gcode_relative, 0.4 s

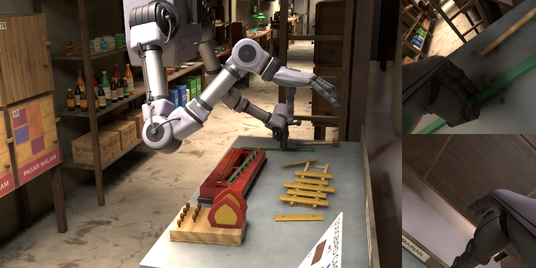R 522 -326 439, 36 1 -93, 92 14 36, 96, tips 15 -12 123, 26 105 124, 5 106 125, -16 106 122, -40 102 103. L 328 629 18, 0 0 -100, 13 -99 0, 24, tips 14 -27 124, 22 -66 125, 5 -66 125, -11 -40 66, -27 -37 59. Base. Camera 604 -1507 728, -30 91 -29, 95 30 -3

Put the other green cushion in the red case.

T2 G91 G1 X0.0 Y0.0 Z0.0 A0.0 B0.0 C0.0 S14.5
T2 M100 (thumb) 1.0 -5.5 0.0
T2 M100 (index) 0.3 5.7 -0.1
T2 M100 (middle) 0.0 5.0 0.0
